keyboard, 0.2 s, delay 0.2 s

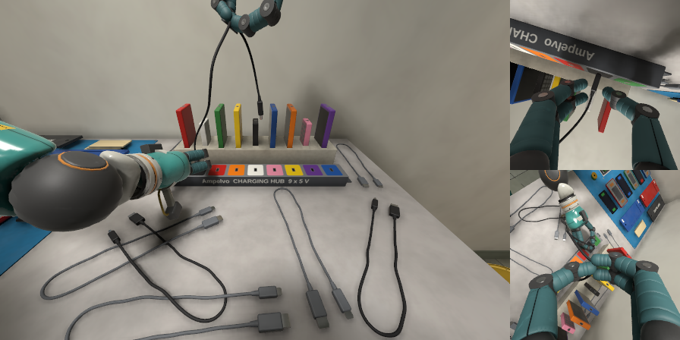R -35 -34 317, -57 82 0, -63 -44 64, 0, tips 0 -7 130, 12 3 130, -12 4 130. L -139 198 339, 13 40 91, -97 25 3, 20, tips 0 19 145, 12 -18 147, -12 -18 147. Base. Head 0 33. Camera 259, 0 54 84, 100 0 0

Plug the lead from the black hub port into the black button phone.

L> d17 r33 s22 k2 q1 l1
